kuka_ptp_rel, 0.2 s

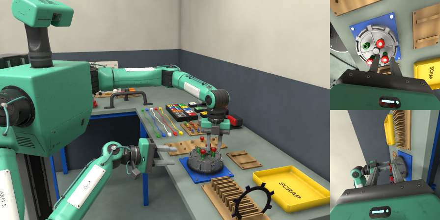R joints 34 31 -62 131 -14 -57 146, 534 4 147, 85 50 -16, -14 -8 -99, 40. L joints 89 34 -93 84 90 -87 147, 667 184 106, -1 -1 -100, 99 11 -1, 31. Torso joints 633. Base. Camera 714 -750 585, -25 91 -33, 97 26 0

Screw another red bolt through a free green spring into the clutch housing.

L: PTP_REL {A1 0.00, A2 0.01, A3 0.02, A4 -0.06, A5 0.05, A6 -0.06, A7 0.22}
L: GRIP(14.7)
